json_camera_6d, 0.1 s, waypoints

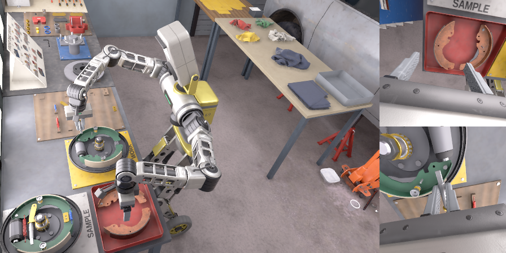R -513 2 1368, -18 71 68, -90 16 -40, 12. L -235 285 1050, -18 71 68, -30 -70 65, 90. Base. Camera 1165, 18 -71 -68
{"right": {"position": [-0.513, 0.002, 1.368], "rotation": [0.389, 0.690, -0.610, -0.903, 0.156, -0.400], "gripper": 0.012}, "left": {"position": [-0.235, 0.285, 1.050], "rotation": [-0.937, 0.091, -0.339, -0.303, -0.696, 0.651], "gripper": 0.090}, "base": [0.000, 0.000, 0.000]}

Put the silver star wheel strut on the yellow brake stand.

{"right": {"position": [-0.454, 0.065, 1.318], "rotation": [0.382, 0.691, -0.613, -0.906, 0.150, -0.396], "gripper": 0.000}, "left": {"position": [-0.235, 0.284, 1.050], "rotation": [-0.932, 0.095, -0.350, -0.313, -0.700, 0.642], "gripper": 0.090}, "base": [0.000, 0.000, 0.001]}
